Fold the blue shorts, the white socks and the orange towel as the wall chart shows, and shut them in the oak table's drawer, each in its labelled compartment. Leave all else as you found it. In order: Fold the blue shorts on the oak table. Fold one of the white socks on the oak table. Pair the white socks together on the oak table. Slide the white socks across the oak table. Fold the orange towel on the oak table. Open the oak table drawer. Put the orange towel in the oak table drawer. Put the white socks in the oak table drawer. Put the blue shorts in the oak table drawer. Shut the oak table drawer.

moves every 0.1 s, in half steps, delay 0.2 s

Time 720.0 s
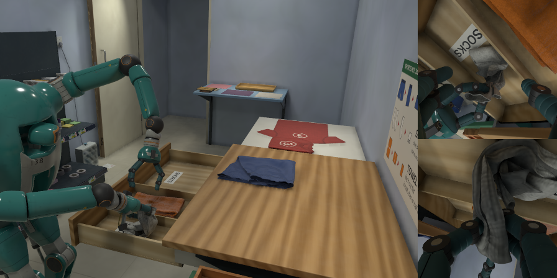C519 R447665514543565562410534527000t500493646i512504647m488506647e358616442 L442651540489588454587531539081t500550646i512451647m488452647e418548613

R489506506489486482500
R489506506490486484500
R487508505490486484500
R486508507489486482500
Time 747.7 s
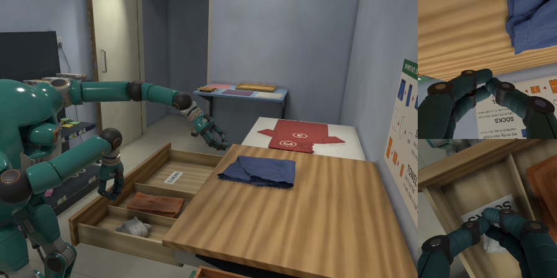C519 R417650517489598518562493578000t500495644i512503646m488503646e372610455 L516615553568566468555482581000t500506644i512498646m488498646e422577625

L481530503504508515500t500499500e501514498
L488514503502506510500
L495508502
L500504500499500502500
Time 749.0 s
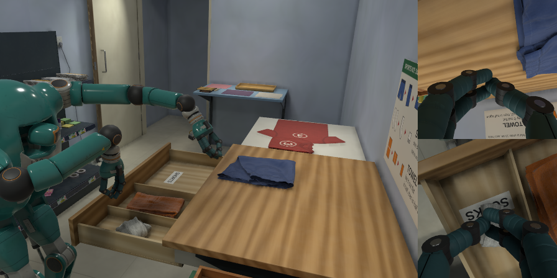C519 R418648517493599515558492581000t500495644i512503646m488503646e373607456 L511624555555576466563489577000t500506644i512498646m488498646e422581624

R521478503488478477500
R521478503488478477500
R521478503488476479500
R521478503488476479500
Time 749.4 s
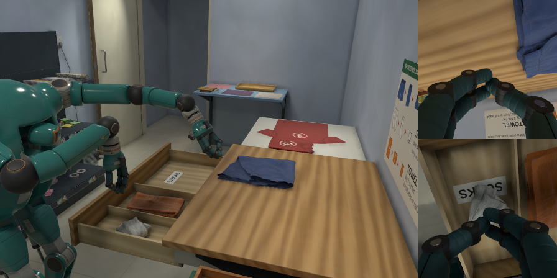C519 R424643518509599505540492592000t500495644i512503646m488503646e376603457 L511624555555576466563489577000t500506644i512498646m488498646e422581624

R523478504488478479500
R523480504488478479500
R521478503488478477500
R522478501488478477500
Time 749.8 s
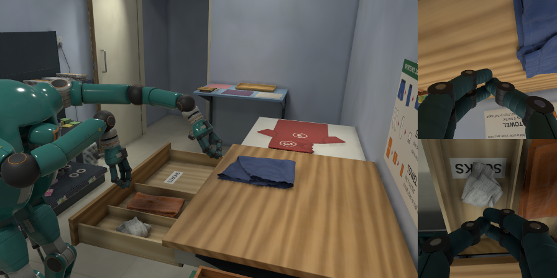C519 R429638518524597498522496597000t500495644i512503646m488503646e377598457 L511624555555576466563489577000t500506644i512498646m488498646e422581624

R525480503489476480500
R544486513493472481500
R567492526496470485500
R577496533499468487500
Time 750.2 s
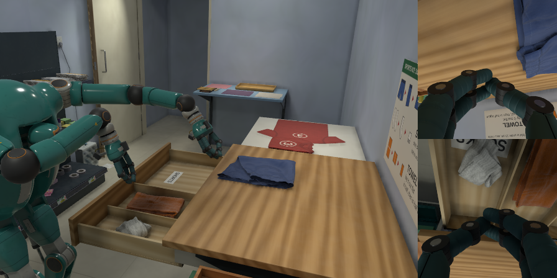C519 R435633519540592496505502600000t500495644i512503646m488503646e378595456 L511624555555576466563489577000t500506644i512498646m488498646e422581624

R579494534501468487500
R578494531499468487500
R578494531499468487500
R578496531500468485500
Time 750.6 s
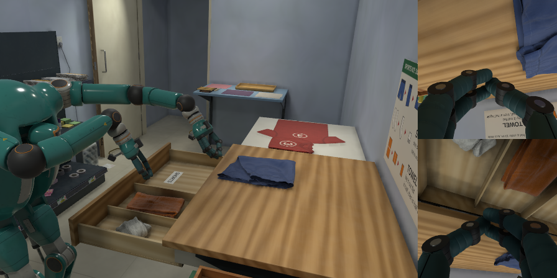C519 R450632525549587505482505598000t500495644i512503646m488503646e381593461 L511624555555576466563489577000t500506644i512498646m488498646e422581624

R578496531502468486500
R578496531501468487500
R575494529499470487500
R546496519500482491500
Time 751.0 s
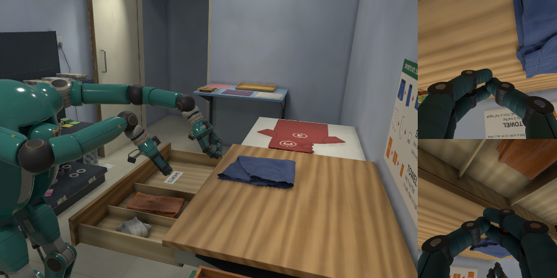C519 R467631532555582517460508591000t500495644i512503646m488503646e384593469 L511624555555576466563489577000t500506644i512498646m488498646e422581624

hold
hold
R500500500501500498500
hold
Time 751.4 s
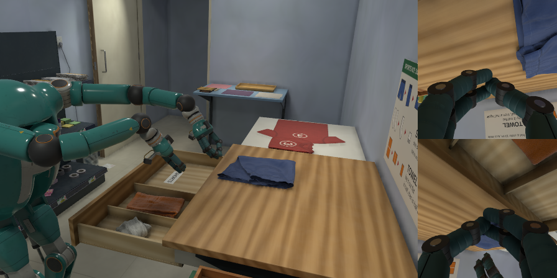C519 R477630537556579524448511585000t500495644i512503646m488503646e386592476 L511624555555576466563489577000t500506644i512498646m488498646e422581624

hold
hold
B500502500
B501505499
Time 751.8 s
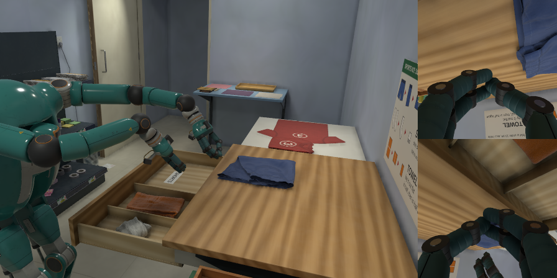C519 R477630537557579525448511585000t500495644i512503646m488503646e386592476 L511624555555576466563489577000t500506644i512498646m488498646e422581624

R499500502 B501508498
B502511497
B503514497
B503517496
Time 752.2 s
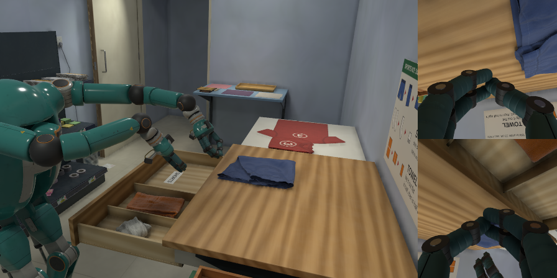C519 R478630538557579525448511585000t500495644i512503646m488503646e387592477 L512624556555576466563489577000t500506644i512498646m488498646e423581626

B503520496
B504522495
B505525495
B505528494
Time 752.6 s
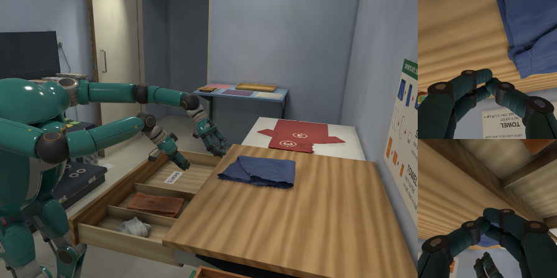C519 R481630542557579524449511585000t500495644i512503646m488503646e389592483 L515624560554576466564489576000t500506644i512498646m488498646e427581631

B505530493
Rt500502500 B506532493
B506534492
B506535492
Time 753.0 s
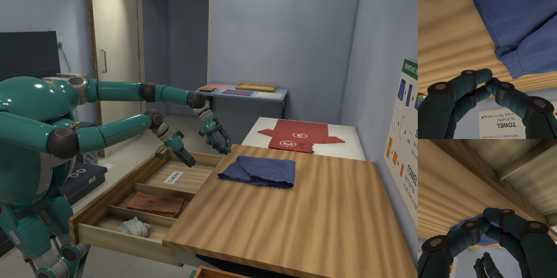C519 R487630551558579523451511587000t500495644i512503646m488503646e393592492 L521624568554576464565489575000t500506644i512498646m488498646e434581639

B507537492
B507538492
B507539491
B507539491
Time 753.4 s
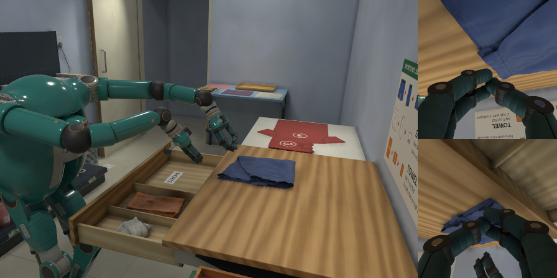C519 R493630560558579522453511587000t500496644i512504646m488503646e399592504 L527624576553576463567489574000t500506644i512498646m488498646e443581650

B507539491
B507540491
B507540491
Rt500501500 B507540491
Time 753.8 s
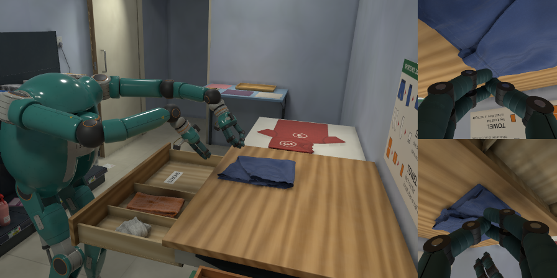C519 R501630571559579520455511589000t500496644i512504646m488503646e405592517 L537624586552576462569489572000t500506644i512498646m488498646e453581662

B507539491
B507538492
Rt500500499m500499500 B507536492
Ri500499500 B507535492
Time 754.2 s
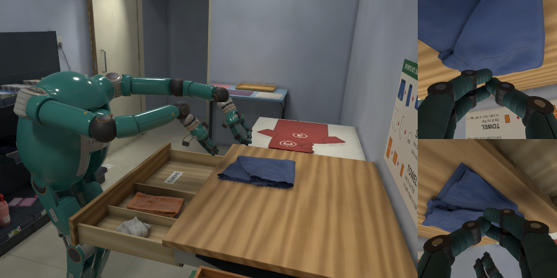C519 R509630581559579518458511590000t500496645i512504646m488503646e412592530 L544624595551576461571489570000t500506644i512498646m488498646e463581674

B506533492
Rm500498499 B505532493
B505530494
B505527494
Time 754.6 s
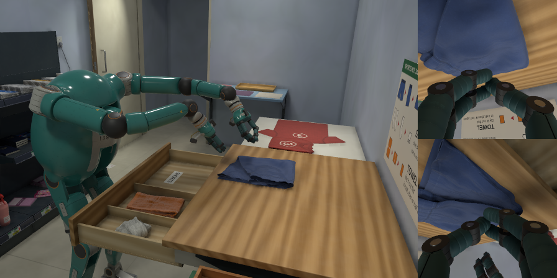C519 R516630590559579517460511591000t500495644i512504646m488503646e418592541 L552624603550576459572489568000t500506644i512498646m488498646e473581684

Rt500501500 B505525494
B504522495
B503519496
B503517496
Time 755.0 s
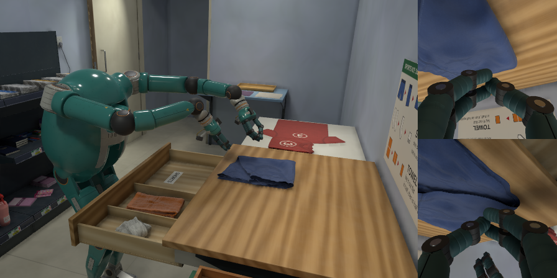C519 R523630598560579516462511592000t500495644i512503646m488503646e423592550 L559624610549576458574489567000t500506644i512498646m488498646e481581692

B503514497
B502511498
B501507499
B501504499
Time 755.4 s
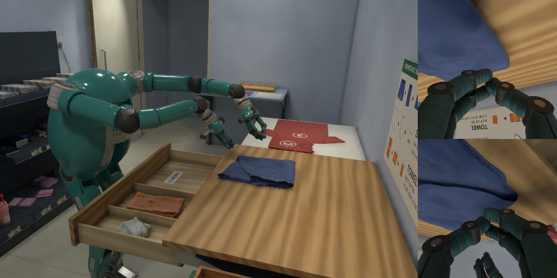C519 R527630602560579515463511592000t500495644i512503646m488503646e427592556 L563624614549576458574489566000t500506644i512498646m488498646e486581696

B501503498
B504508495
B508515489
B512522485
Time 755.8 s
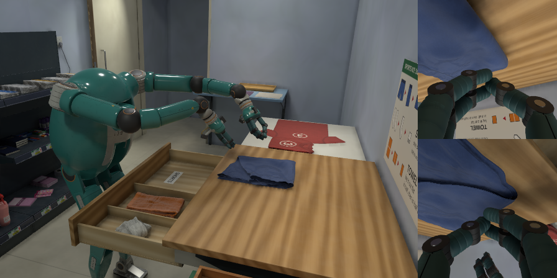C519 R527630602560578515463511592000t500495644i512503646m488503646e428592557 L564624614549576458575489566000t500506644i512498646m488498646e488581698

B513524484
B511520487
B506511493
hold
